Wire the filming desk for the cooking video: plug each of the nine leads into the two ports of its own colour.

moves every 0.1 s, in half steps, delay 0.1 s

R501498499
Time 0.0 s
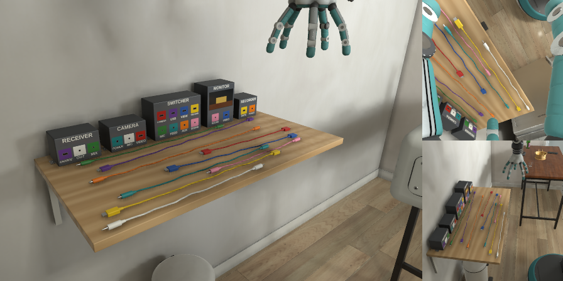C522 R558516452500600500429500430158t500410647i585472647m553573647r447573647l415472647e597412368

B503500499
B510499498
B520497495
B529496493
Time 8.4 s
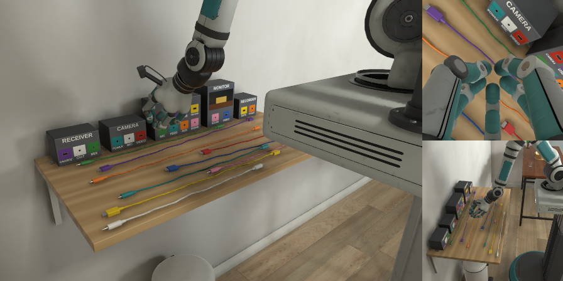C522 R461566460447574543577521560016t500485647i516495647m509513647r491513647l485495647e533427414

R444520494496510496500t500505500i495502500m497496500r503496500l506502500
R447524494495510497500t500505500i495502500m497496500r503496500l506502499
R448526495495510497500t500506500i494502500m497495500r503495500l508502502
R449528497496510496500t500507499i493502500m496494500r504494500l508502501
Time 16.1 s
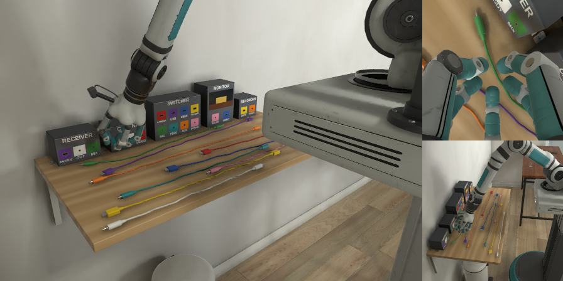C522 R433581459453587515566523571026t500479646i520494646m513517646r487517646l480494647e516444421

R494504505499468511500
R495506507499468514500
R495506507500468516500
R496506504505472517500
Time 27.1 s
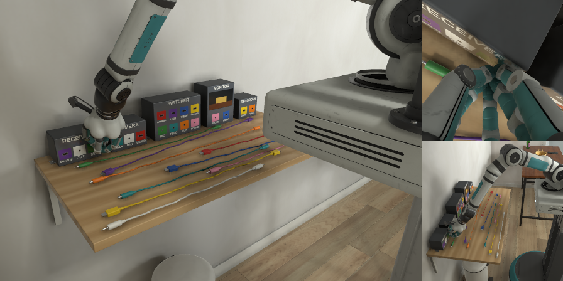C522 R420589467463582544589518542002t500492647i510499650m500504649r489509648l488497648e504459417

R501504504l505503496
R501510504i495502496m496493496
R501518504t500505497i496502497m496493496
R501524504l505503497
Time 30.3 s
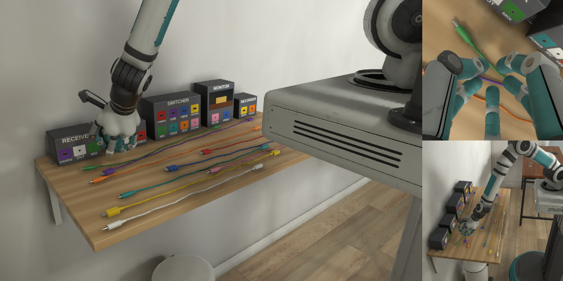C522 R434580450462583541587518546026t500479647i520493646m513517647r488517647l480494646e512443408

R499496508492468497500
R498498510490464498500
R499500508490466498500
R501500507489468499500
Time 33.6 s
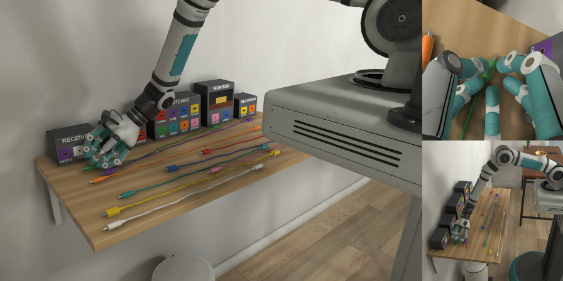C522 R421592451431565470481524595026t500479647i520493646m513517647r488517647l482494646e512467437

R503508497t500505500i496501500r503496500l502501501
R503506500t500505500i495502500m497496500r503496500l502501501
R503506500t500505500i495502500m497495500r503496500l502502501
R504504499t500505500i495502500m497495500r503495500l502502501
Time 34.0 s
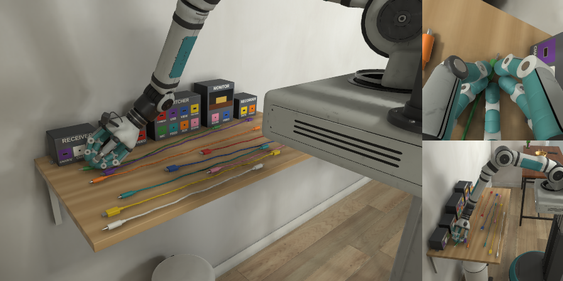C522 R421594451431566470481524595014t500485647i516495647m509512647r491513647l488495645e511468437

R504504499t500505500i495502500m497495500r503495500l502502501
Rt500506499i494502499m496495499r503494499l503502500
R503502497t500506499i494502499m495493501r504493500l499501500
R503502497t500507499i493502501m494493501r505492501
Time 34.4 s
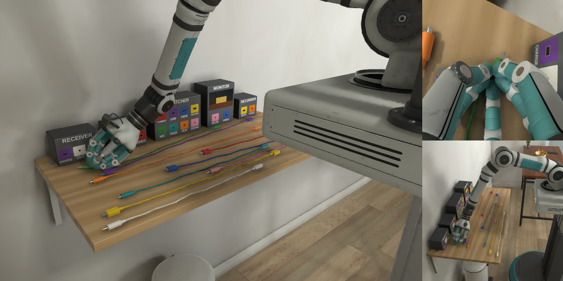C522 R421594451431565470481524595007t500489648i512496648m507509648r494510648l490496647e511469437

Rt500508498i492503501m494492498r505491499
Rt500509498i490503499m493492496r505491497
Rt500510499i489504497r505491496
Rt500512497i487505494m491491495r506492496l507503497
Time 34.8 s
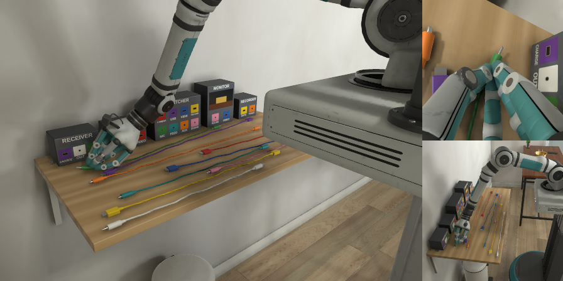C522 R421595451431565470481523595001t500491650i511495652m507506651r496505650l487495647e511469437

R503498497t500523484i466512478m478474479r518475480l525510483
R503492497t500521486i469511482m480476482r517477483l523509486
R501484499t500520486i469509482m480474481r517478483l523509485
R503474500t500521486i469509480m481472479r517479482l523511484
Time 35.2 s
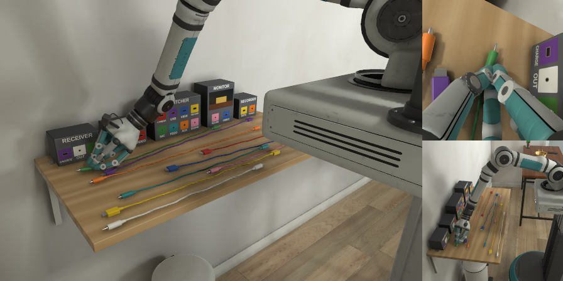C522 R421594451431565470481524595000t500493649i508498651m505508651r497502649l489493648e511468437

R503466500i468510479m480471478r518478481l524511482
R503460500t500523485i466510478m479470477r519477480l526512481
R503466500t500524484i465511476m479470476r520476478l527513480
R503482500t500525483i464512475m478469475r520475477l528513479
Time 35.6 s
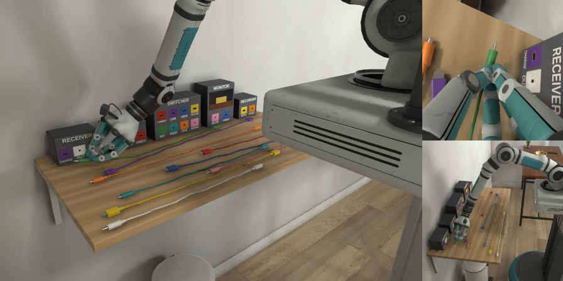C522 R421587451431565470481524595000t500492649i508497651m504507651r496502649l489493648e513463436

Rt500526483i463512474m478468474r521474476l529514478
Rt500527482i462512473m477467473r522473475l530514477
Rt500527481i461512471m477466471r523472473l530515475
Rt500528480i460513470m476465470r524471472l531515474
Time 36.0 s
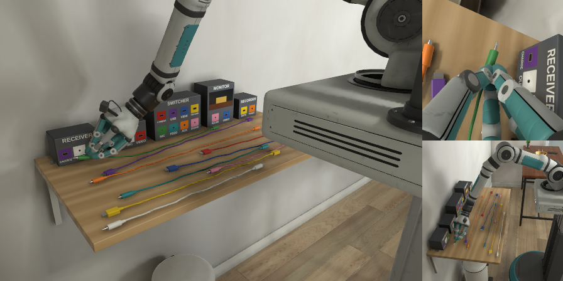C522 R421586451431565470481524595000t500492649i508498651m504507651r496502649l489492648e513462435

Rt500529480i459513469m476464469r524470471l532515473
R503496497501500499500t500529479i458513468m475463467r525469470l533516472
R503494495500500497500t500530478i457513466m474463465r525469468l534516470
R503490492501500492500t500531477i456514465m474462464r526468467
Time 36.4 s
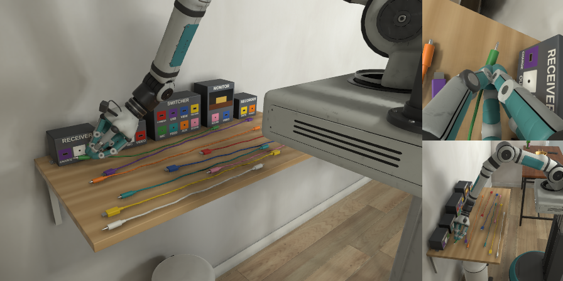C522 R421586451431566470481523595000t500492649i508498651m504507651r497501649l489493648e513462435

R502488487501502486500i455514464m473461463r526467466l535517469
R503488482501502480500t500532476i455514462m473460461r527466464l536517467
R503490476503504473500t500533475i454515461m472459460r527466463l536517466
R501488477507506472500t500534474i453515459m472459458r528465461l537518464
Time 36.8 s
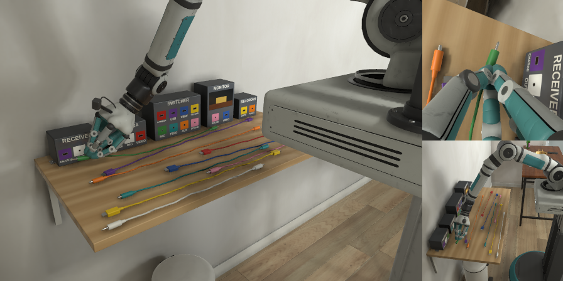C522 R421584448439574472485525596000t500492649i507498651m504507651r497501649l489492648e513458432

R500490476510508475500t500534473i452515458m471458457r528464460l538518463
R503492476510508478500t500535472i452515456m471457455r529464458l538518462
R503492473513510478500i451515456r529463458l539518462
R502492475514512482500
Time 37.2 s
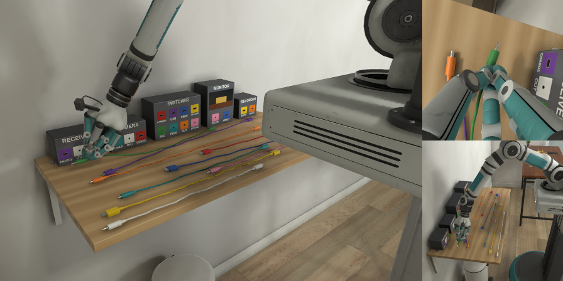C522 R421583443453586481495519598000t500493649i507498651m503508651r497501649l489492648e511453425

R503492473515512487500t500536470i449516452m470455451r530462454l540519458
R503494473515512490500t500535472i451515456m471457455r529463458l539518462
R503494470516514494500
R504494465514516501500
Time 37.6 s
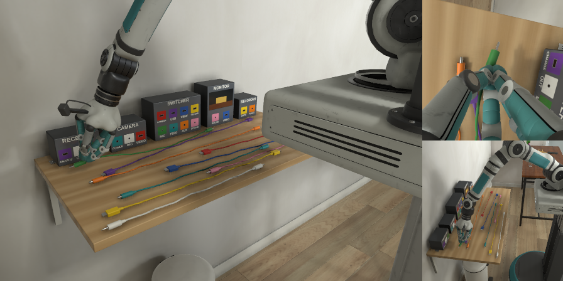C522 R421583438460592495505508600000t500493649i507498651m503508651r497501649l490492648e510449417

R505492458512518508500
R506496452511518512500
R505496448509518516500
R509498450506520519500
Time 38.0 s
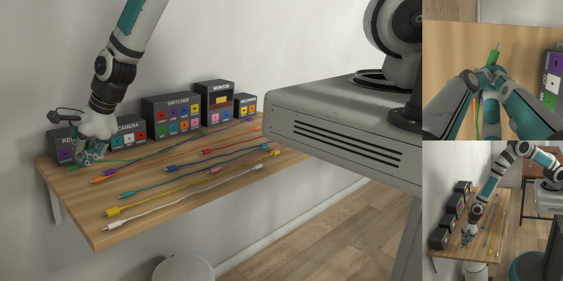C522 R422582429455589508518500598000t500493649i507498651m503508651r497501649l490492648e510445408

R508498458500516518500
R506498465496512517500
R506498468492510518500
R506498468490510519500
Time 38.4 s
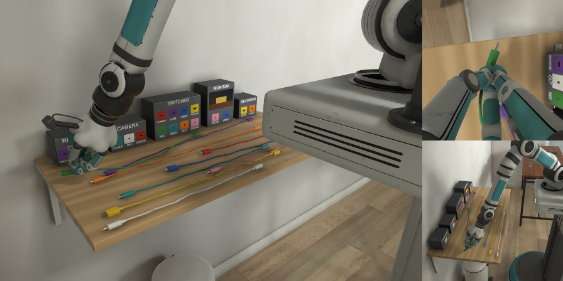C522 R422581420445582514529503596000t500493649i507498651m503508651r497501649l490492648e510443402

R505500466488508519500
R505502472485506516500
R504502480487504512500
R505500488491502508500
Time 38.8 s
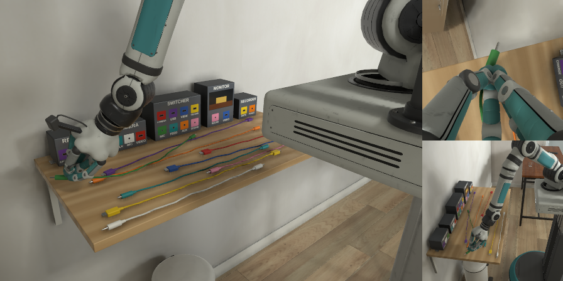C522 R422582413435576509533516593000t500493649i507498651m503508651r497501649l490492648e510443400

R505500493494502505500
R504498499
R504496507499506499500
R506492516499512499500
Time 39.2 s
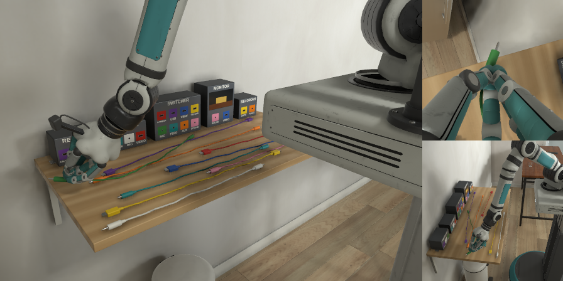C522 R423582412433574508534521592000t500493649i507498651m503508651r497501649l490492648e509444400

R508492525500518500500
R511494533501524499500
R510496539500528497500
R510496542499532496500t500536470i449516452m470455451r530462454l540519458
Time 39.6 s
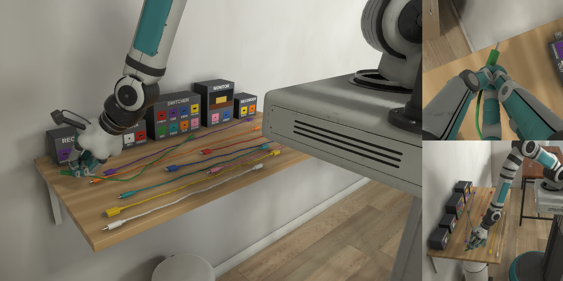C522 R424581418436575517548520586000t500493649i507498651m503508651r497501649l490492648e510443400

R512498543500532497500t500535473i451515456m471457455r529463458l539518462
R513498542499530499500t500536470i449516452m470455451r530462454l540519458
R513500542499530499500t500535473i451515456m471457455r529463458l539518462
R509500543500530497500
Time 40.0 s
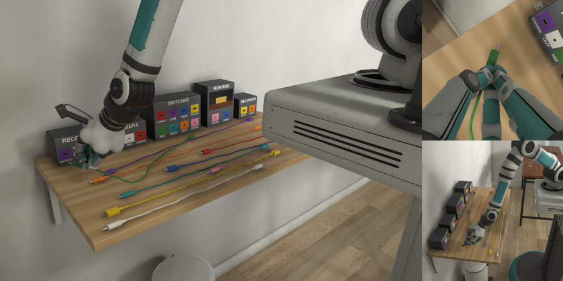C522 R426581428443577530566520572000t500493649i507499651m503508651r497501649l490492648e510443400

R509502546500532497500
R507502547499532499500
R507502550499532499500t500535472
R507504553497534497500
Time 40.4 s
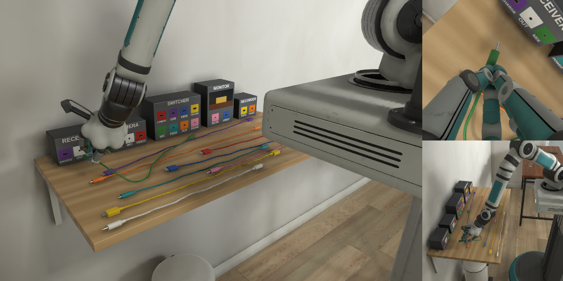C522 R427582439453578542581519555000t500493649i507499651m503508651r497501649l490492648e509445402

R504508558497534497500
R498508558499532499500
R495510552499528499500
R495508542500520500500
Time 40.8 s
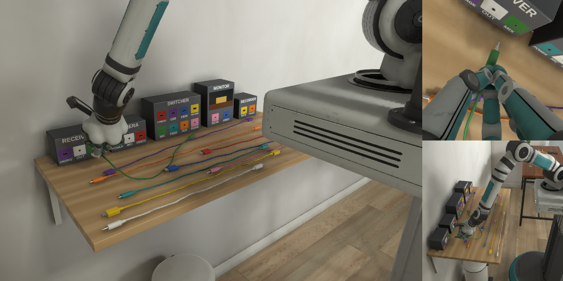C522 R427584451466579550592518533000t500493649i507499651m503508651r497501649l490492648e506450405

R495506531500510500500
R496502517499504501500
R497500508
R501500504
